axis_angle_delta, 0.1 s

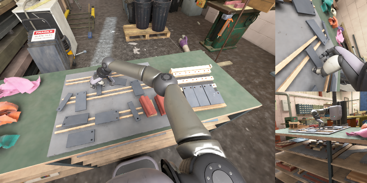R 586 111 847, 17 0 -98, 2 100 1, 22, tips 13 15 105, 12 64 105, 5 36 62, -8 34 56. Base. Head -14 53. Camera 124 -19 1353, 59 -15 -80, -25 -97 0

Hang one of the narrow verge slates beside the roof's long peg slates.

position: 0.0 0.0 -0.1; gripper: 2.1; thumb: 0.0 0.3 0.0; index: 0.0 -0.2 0.0; middle: 0.0 0.0 0.0; ring: 0.0 0.0 0.0
base: 0.0 0.0 0.0
